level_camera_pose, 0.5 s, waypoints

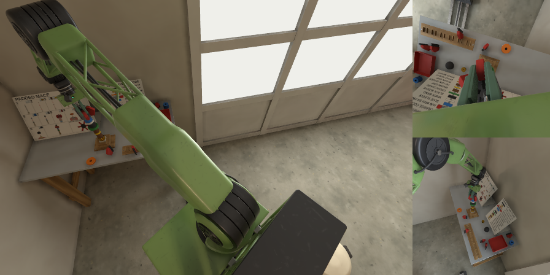R -654 753 715, 24 94 -25, -72 0 -70, 15. Base. Camera 1066, 0 80 60, 100 0 0
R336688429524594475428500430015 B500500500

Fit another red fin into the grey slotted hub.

R336690429524594475428500430028
